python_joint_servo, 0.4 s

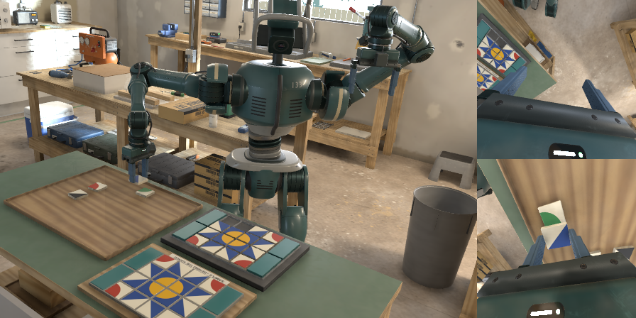R joints 88 125 -110 132 -104 74 -43, 171 -470 63, 0 -1 -100, 79 -61 0, 47. L joints 157 47 -118 100 -45 106 -132, 349 242 458, 1 0 -100, 0 100 0, 110. Torso joints 428. Base. Camera 1681 -238 750, -93 7 -37, 5 100 7
right.servo_j([1.533, 2.185, -1.918, 2.306, -1.820, 1.283, -0.754])
right.gripper.move(0.047)
left.servo_j([2.734, 0.820, -2.068, 1.742, -0.784, 1.856, -2.301])
left.gripper.move(0.110)
torso.move(0.428)
base.move(0.000, 0.000, 0.000)

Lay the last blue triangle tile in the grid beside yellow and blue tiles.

right.servo_j([1.598, 1.791, -1.957, 2.404, -1.846, 1.341, -0.263])
right.gripper.move(0.042)
left.servo_j([2.735, 0.819, -2.068, 1.738, -0.783, 1.858, -2.302])
torso.move(0.427)
